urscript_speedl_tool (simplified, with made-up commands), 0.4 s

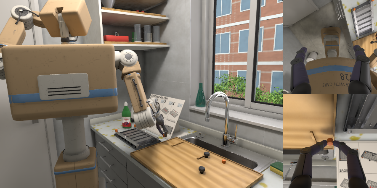R 130 476 1170, 34 92 18, -50 1 87, 12, tips 0 -14 146, 0 15 146. L -413 48 1150, 0 100 0, 98 0 20, 126, tips 0 75 146, 0 -74 147. Base. Camera 552, -1 17 99, 100 4 0

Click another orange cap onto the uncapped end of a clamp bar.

right: speedl(in_tool([0.031, 0.132, 0.006, -0.04, 0.01, -0.11]), a=5)
right: rq_move(255)
right: set_thumb([0.000, -0.003, 0.000])
right: set_index([0.000, 0.003, 0.000])
left: speedl(in_tool([0.001, -0.001, 0.000, 0.00, 0.00, 0.00]), a=5)
left: rq_move(0)
left: set_thumb([0.000, 0.000, 0.000])
left: set_index([0.000, 0.000, 0.000])
set_base([0.000, 0.000, 0.000])
